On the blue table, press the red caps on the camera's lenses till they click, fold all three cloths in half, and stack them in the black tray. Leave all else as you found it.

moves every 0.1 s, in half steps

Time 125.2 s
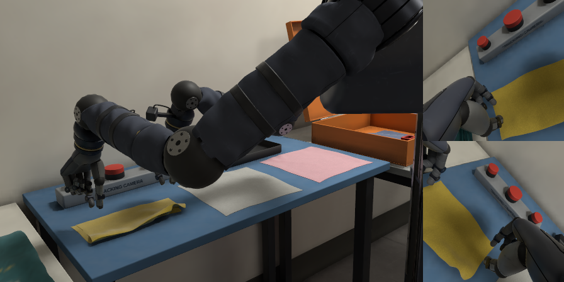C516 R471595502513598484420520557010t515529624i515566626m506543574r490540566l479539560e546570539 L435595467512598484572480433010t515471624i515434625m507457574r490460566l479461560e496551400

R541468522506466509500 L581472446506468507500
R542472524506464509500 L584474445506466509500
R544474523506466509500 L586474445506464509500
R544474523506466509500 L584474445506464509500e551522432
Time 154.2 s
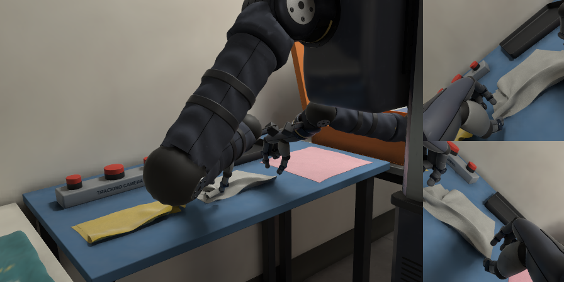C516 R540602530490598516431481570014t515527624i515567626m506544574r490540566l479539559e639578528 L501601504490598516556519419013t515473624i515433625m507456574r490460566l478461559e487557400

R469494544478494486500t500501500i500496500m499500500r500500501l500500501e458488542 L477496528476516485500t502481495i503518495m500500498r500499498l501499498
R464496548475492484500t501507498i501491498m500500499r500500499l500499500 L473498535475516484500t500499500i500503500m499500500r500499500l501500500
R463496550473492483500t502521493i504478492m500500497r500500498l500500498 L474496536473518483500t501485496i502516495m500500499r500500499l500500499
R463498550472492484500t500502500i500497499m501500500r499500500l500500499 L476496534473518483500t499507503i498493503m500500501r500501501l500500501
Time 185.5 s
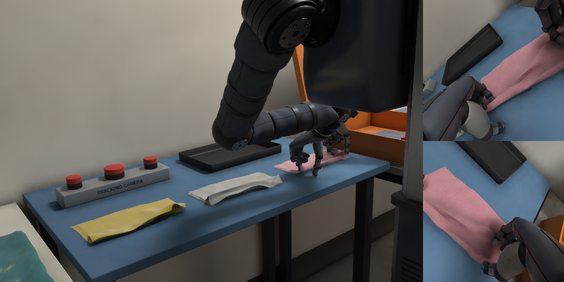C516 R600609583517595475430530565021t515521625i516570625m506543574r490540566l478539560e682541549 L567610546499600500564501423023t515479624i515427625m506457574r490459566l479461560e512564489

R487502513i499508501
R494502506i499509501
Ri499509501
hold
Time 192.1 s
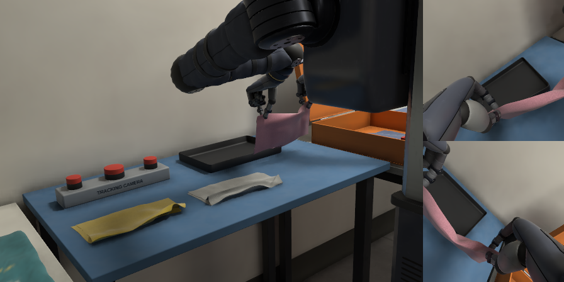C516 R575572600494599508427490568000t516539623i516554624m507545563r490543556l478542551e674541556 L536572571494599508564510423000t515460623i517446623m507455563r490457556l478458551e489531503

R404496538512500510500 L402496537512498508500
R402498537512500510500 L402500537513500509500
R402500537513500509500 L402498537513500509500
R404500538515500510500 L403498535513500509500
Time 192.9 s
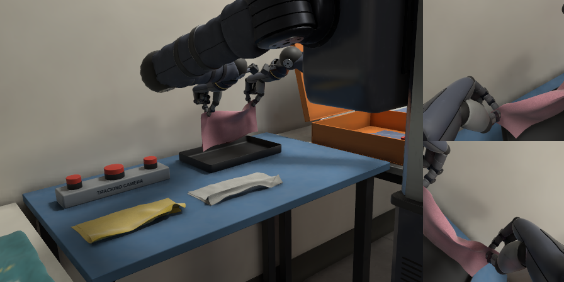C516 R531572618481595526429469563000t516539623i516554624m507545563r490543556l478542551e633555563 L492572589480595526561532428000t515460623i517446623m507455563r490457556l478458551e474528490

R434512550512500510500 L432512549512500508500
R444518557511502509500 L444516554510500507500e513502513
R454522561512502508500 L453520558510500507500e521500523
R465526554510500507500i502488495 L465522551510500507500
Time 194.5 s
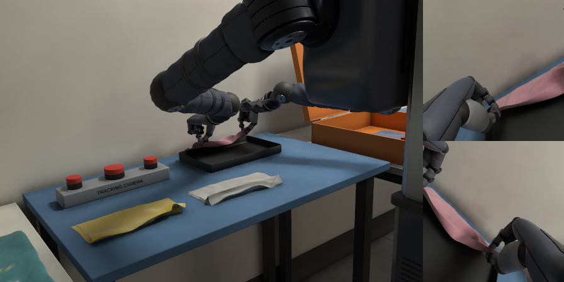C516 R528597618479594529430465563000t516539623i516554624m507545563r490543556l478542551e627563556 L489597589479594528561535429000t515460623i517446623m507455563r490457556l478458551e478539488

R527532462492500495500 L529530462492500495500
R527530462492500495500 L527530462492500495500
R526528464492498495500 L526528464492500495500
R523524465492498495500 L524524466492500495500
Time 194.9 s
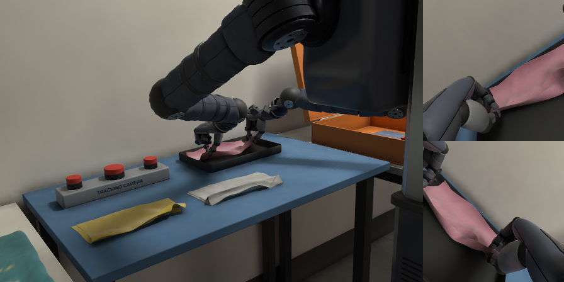C516 R534604610483596523429472564000t516539623i516554624m507545563r490543556l478542551e633565553 L495604581483596522562528427000t515460623i517446623m507455563r490457556l478458551e478542485

R523520467492500495500 L522518469492500495500
R522516474493500496500 L520516473493500496500e497504493
R518514476495500497500 L518514476496500495500e497502493
R510508485 L509508487
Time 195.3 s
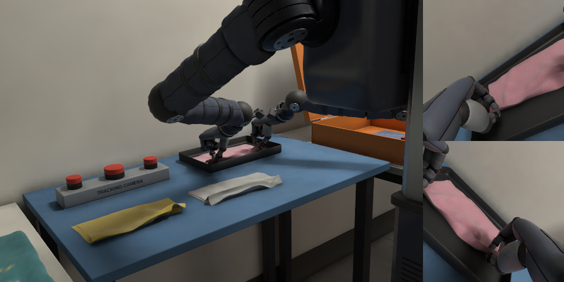C516 R538608604486597518428477566000t516539623i516554624m507545563r490543556l478542551e637567550 L499607575487597519563523426000t515460623i517446623m507455563r490457556l478458551e477544483

hold
L500500500
hold
hold
hold
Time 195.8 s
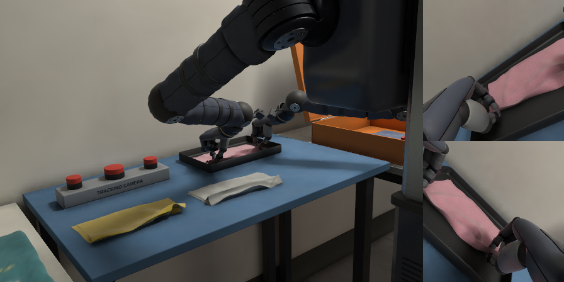C516 R538608604486597518428477566000t516539623i516554624m507545563r490543556l478542551e638567550 L499607575487597518563523426000t515460623i517446623m507455563r490457556l478458551e477544482

hold
hold
hold
Rt501511496i502490496m500500501r500500501l500500501 Lt502490496i502509497r500500501
Rt500503499i500497499m500499505r500499502 Lt501498499i500502500m500501504r500501504l501502502
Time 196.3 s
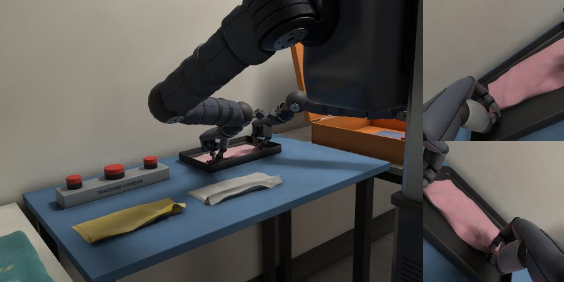C516 R538608604486597518428477566000t516539623i516555624m507545563r490543556l478542551e638567550 L499607575487597518563523426000t515460623i517446623m507455563r490457556l478458551e477544482

Rt499494501i499506501m499499510r500499505l501498505 Lt501506501i499494501r500502508l500501504
Rt499491501i498509501m499500507r500498505l501498508 Lt500509502i498491502m500501509r500502505l500502505
Rt499491502i498509502m500500503r500499504 Lt500509502i498490502l500501504
Rt500495501i499505501m500500502 Lt500505501i499495501r500500502l500500502
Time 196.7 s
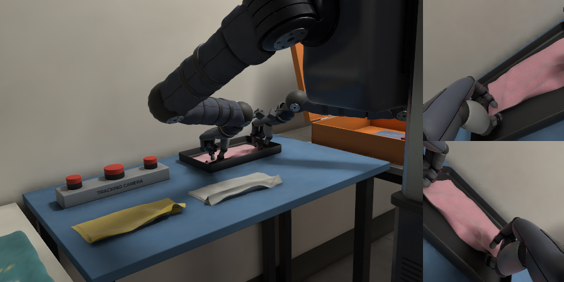C516 R538608604486597518428477566006t515532624i515562625m506544571r490541562l478539558e638567550 L499607575487597518563523426006t515468624i515438625m507457572r490460562l478461556e477544482

Ri500501500m500500502r500500502 Lm500500502r500500502l501500502
Rm500500502r500500502 Lm500500502
R502498501t500497500i500503500m500500502r500500502 L500498500t500503500i500497500r500500502l500500502
R502496501r500500502 L500496500l500500502
R500494500t500495500i500506500 L500494500t500506500i500495500r500500502
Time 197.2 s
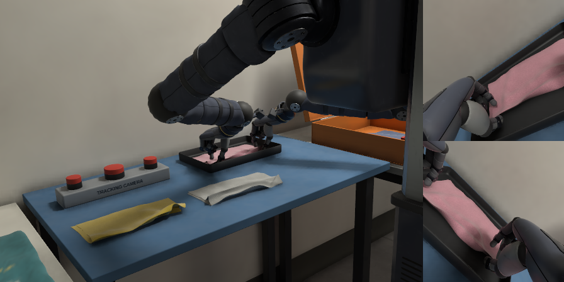C516 R538607604486597518428477566011t515528624i515565625m506544574r490541564l478540559e638566550 L500607575487597518563523426011t515472625i515435625m507457574r490460565l478461559e477544483

R500494500 L498494499t500504500
R500494500r500499501 L498496499
L500498500
hold
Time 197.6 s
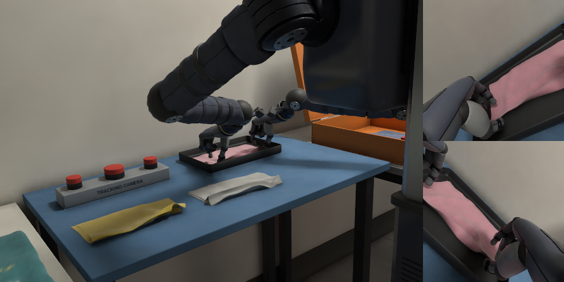C516 R538606604486597518428477566016t515525624i516569625m506544574r490540566l479540559e638566550 L499606575487597518563523426017t515475625i515431625m507457575r490460566l478461560e477544482

hold
R505484492 L507482493
R511466483502500501500 L511464486502500501500
R519456474 L516456475
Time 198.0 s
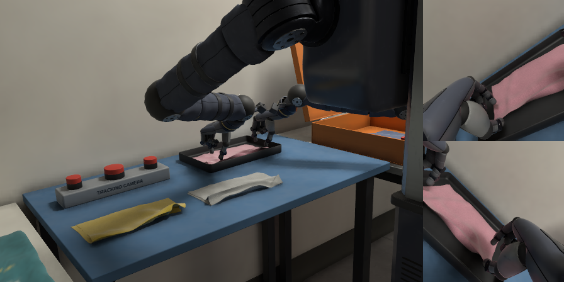C516 R540601602486597519428476566017t515525624i516569625m506544574r490540566l479540559e640566550 L501601573486597519563524426017t515475625i515431625m507457575r490460566l478461560e476543482

R526452464 L526454464
R536444452498500496500 L537444450497500498500e481482493
R544438440494500494500 L544438440493500496500
R542440432493500496500 L541440433492500497500
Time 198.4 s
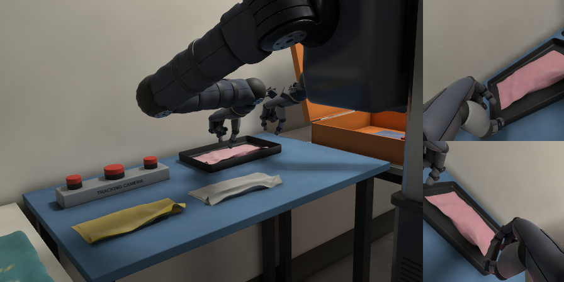C516 R548589590488598517428479566017t515525624i516569625m506544574r490540566l479540559e648564550 L509589561488598517564521426017t515475625i515431625m507457575r490460566l478461560e472540479

R535446427493500496500t500501500e529488500 L534446429492500497500t500499500i500501500
R521462420492500495500t500506499i500496499m500500499r500500499 L516462427493500496500
R507480412492502495500t500501500i499498500m500500499r500501500 L500480426492502495500e472488463
R490498405493502493500t500506499i500495499 L482498421492502495500e465488444
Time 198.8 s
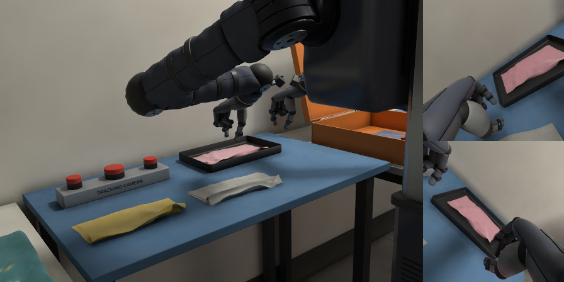C516 R552582572491599512428485568013t515528624i515567625m506544574r490540566l479540559e651565548 L512581545491599512563515424015t515475625i515432625m507457575r490460566l478461560e467538473

R477508399493502493500t500498501i499501501m500500501r500500501 L469508418492502495500e461488427
R474514397490504493500t500498500m500500501 L463514417490504493500e462486418
R475514396490504493500i500502501 L463514417490504493500e464482412
R474514397492502495500 L463514417492502495500e470476409
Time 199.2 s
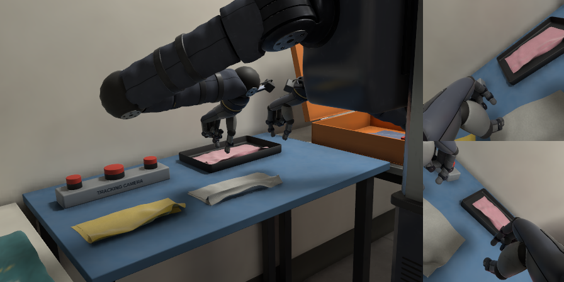C516 R547585549495600506429493570014t515526624i515568626m506543574r490540566l479540559e640573540 L504584526496600506562507422015t515475625i515432625m507457575r490460566l478461560e459535456

R474516400492502495500 L467516419492502495500
R478524409492502495500 L473524420492502495500
R482532424494502494500 L481532426493502496500
R488542449 L494542439
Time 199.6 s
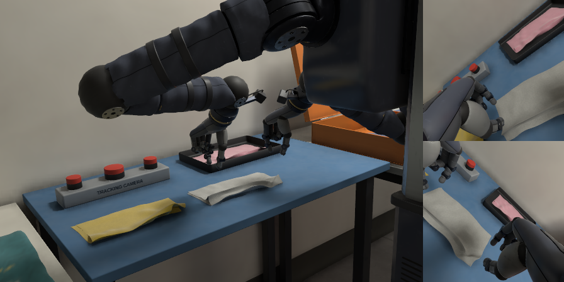C516 R543591530499600501430499572015t515526624i515568626m506544574r490540566l479540559e631578529 L499590509499600501561501421015t515475625i515432625m507457575r490460566l478461560e456530436

R492546471498500499500 L507546452498502499500
R497542486 L512540467
R499532497e513500499 L511530479498500499500
R500518500e507498504 L507518490
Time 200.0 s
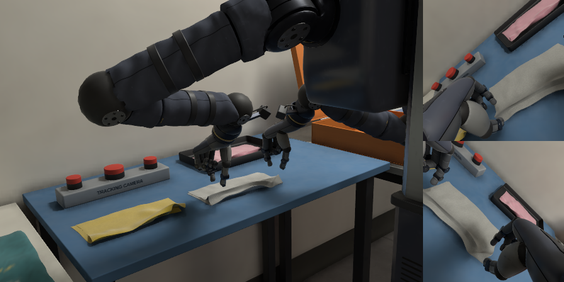C516 R542599527500600501430499572015t515526624i515568626m506544574r490540566l479540559e633579526 L502598502500600500561500420015t515475625i515432625m507457575r490460566l478461560e457532429

R500504500
L500500500
hold
R500502500 L500502500
R502512501 L499512502
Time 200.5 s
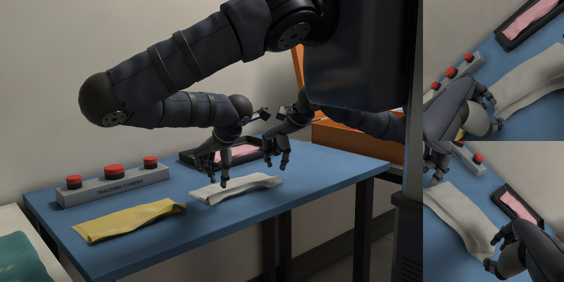C516 R542599527500600501430499571015t515526624i515568626m506544574r490540566l479540559e634579526 L502599502500600500561500420015t515475625i515432625m507457575r490460566l478461560e457532429

R503524502 L501524503
R503532502 L501532503e503510509
R502534501t501497500i500502499 L502532501t500502500i500498500
R502530501 L499528502
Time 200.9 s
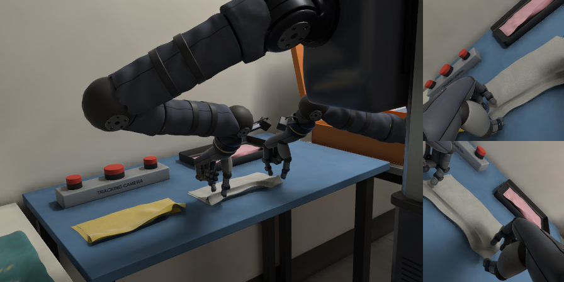C516 R543606528500600501430499571016t515525624i515569625m506544574r490540566l479540559e637579526 L502606503500600500560500420017t515475625i515431625m507457575r490460566l478461560e458535431

R503524499t500498500i500502500 L500526500
R501520498 L501522498
R500518500 L501518498
R500512500 L500512500
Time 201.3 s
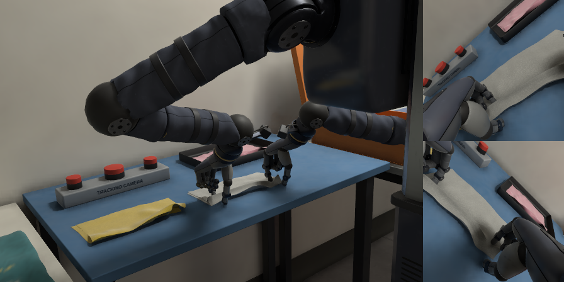C516 R543610528500600501430499572018t515524624i515570625m506544574r490540566l479540559e638579525 L502610503500600500560500420018t515476625i515431625m507457575r490460566l478461560e459537431

hold
R500504500498500499500
hold
Li499498500
hold
R499504502i499500500 L499504502
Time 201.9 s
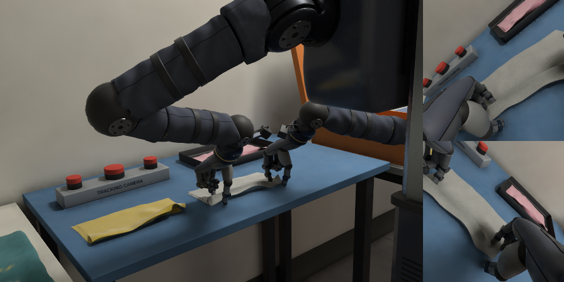C516 R543610528499600501430499572018t515524624i515570625m506544574r490540566l479540559e638579525 L502610503500600501560501420018t515476625i515431625m507457575r490460566l478461560e459537431

R498504503t500503500i500496500 L496504502t500497500i500502501
R495504504t501510498i501490498m500500499r500500499 L495504504t501490498i502507499m500500499r500500499l500500499
R494504506t500502500i500497500m499500500 L494504506t500496500i500501501m499500500r499500500l501500500
R496502507t500502500i500496500 L494504506t500498500i500502500
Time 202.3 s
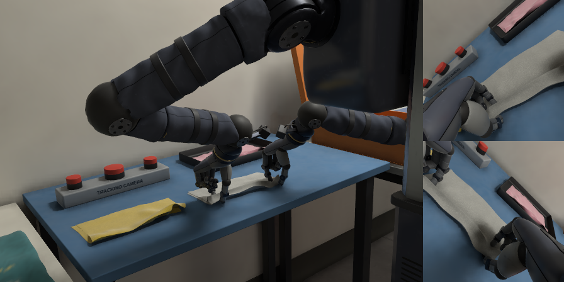C516 R542611529499600501430499572009t516530623i515564625m506544574r490540566l479540559e637579525 L501610504500600501561501420009t515470624i516435625m506457574r490460566l479461559e459537431

R497502505t500500501 L497502505t501486496i502515496m500500499r500500499l500500499
Rt500502501 L495502504t504467486i506530486m500500497r500500497l500500497
R499502502t500505499i500495499m501500500 Lt505460479i507537479
Rt502522492i504479492m501500497r500500498l500500498 Lt503472486i505525486m500500497r500500497l501499497
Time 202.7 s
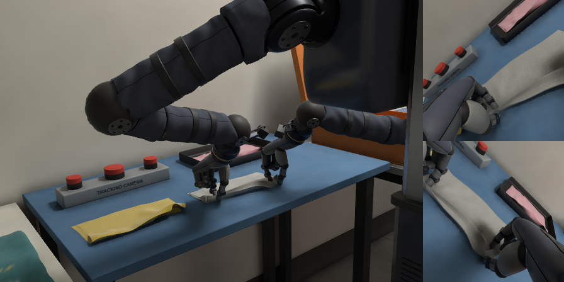C516 R541611529500600500430499572007t516530624i516561625m506543574r490540566l479540559e637579525 L500611504500600500561500420000t516461621i517446622m506457572r490460564l479461557e459537431

Rt504534484i507468484r500500497 Lt503477490i504521490m500500497r500500497
R500500500t503524490i504478489m500500497r500500497l501500497 L500500500t502482493i503517493m500500497l501499498
Rt501515494i502486494m500500497r500500497 Lt501487496i502512496m500500497r500500497l500500498
Rt501510497i502491497m500500497r500500497l501501498 Lt501491498i501508498m500500497l500500498
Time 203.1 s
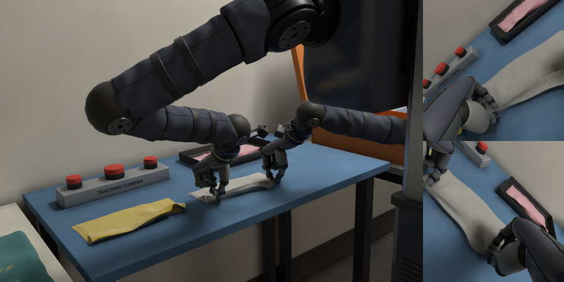C516 R541611529500600500430500572000t516539622i518553623m507544570r490540562l479540556e637579525 L500610504500600500561500420000t516461622i517446623m506456568r490460561l479459554e459537431

Rt501509497i501491497m500500497r500500497l500500498 Lt501490497i502510497m500500497r500499497l500500498
Rt500510497i499490497m500500497r500500497l500500498 Lt501488496i502511496m500500497r500499497l500499498
Rt500511497i500490496m500500497l500500498 Li502512496m500500497l500499498
Ri501489496m500500497r500501497l500501498 Lm500499498r500499498
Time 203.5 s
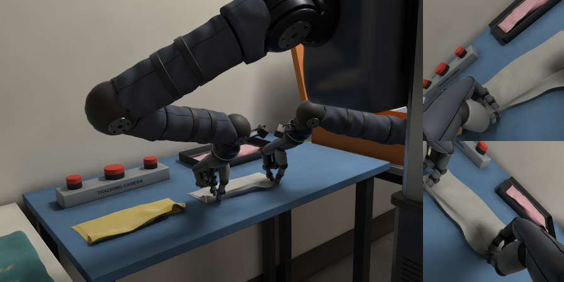C516 R541611529500600500430500572000t516538623i517553623m507544566r490540559l479540554e637579525 L500610504500600500561500420000t516461623i517446624m506456565r490459557l478459552e459537431

Rt501513496m500500497l500501498 Lm500499498
Rm500501498l500501498 Lt501486495i502512495m500499499r500498499
Ri502488495m500501498r500501499
R500494500l500501499 L500496500
